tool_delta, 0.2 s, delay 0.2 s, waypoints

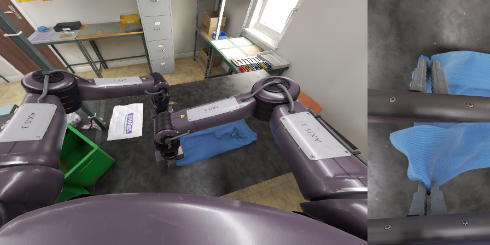R -61 582 185, -5 100 -2, 95 5 31, 6. L -118 583 417, -7 99 8, 95 4 30, 7. Base. Head 4 54. Camera 692, 0 81 59, 100 0 0

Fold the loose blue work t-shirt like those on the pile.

R500530468496500499501 L503530469502505499499 B500499500 E499496
